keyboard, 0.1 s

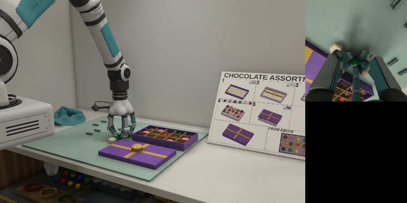R -131 377 1103, 0 100 0, 70 0 71, 27, tips 0 -22 147, 18 -6 147, 11 16 147, -13 18 147, -22 -7 147. Base. Camera 401, 0 21 98, 100 1 0

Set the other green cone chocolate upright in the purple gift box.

> x18
